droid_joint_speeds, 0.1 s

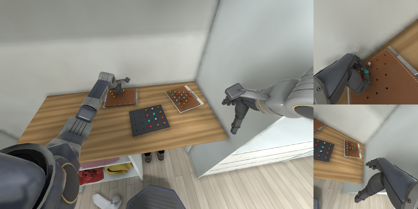R joints 58 94 -55 127 80 -101 64, 390 -181 297, 0 0 -100, 100 2 0, 96, tips 15 -12 123, 21 106 124, 4 106 125, -13 107 122, -28 104 102. L joints 37 57 -46 47 27 -57 17, 681 400 30, 0 0 -100, -95 -32 0, 2, tips 18 -34 106, 19 -57 108, 7 -46 62, -10 -43 56, -22 -42 51. Torso joints 560. Base. Camera 111 15 619, 65 13 -75, 19 -98 0

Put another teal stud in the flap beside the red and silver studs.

[0.00, 0.00, 0.00, 0.00, 0.00, 0.00, 0.00, 0.00, 0.000, 0.000, 0.000, 0.000, 0.000, 0.000, 0.000, 0.000, 0.000, 0.000, 0.000, 0.000, 0.000, 0.000, 0.000, -0.04, -0.02, 0.01, -0.13, 0.00, 0.12, -0.03, 1.00, 0.000, 0.000, 0.000, 0.000, 0.000, 0.000, 0.000, 0.000, 0.000, 0.000, 0.000, 0.000, 0.000, 0.000, 0.000, 0.000, 0.000, 0.000, 0.00]
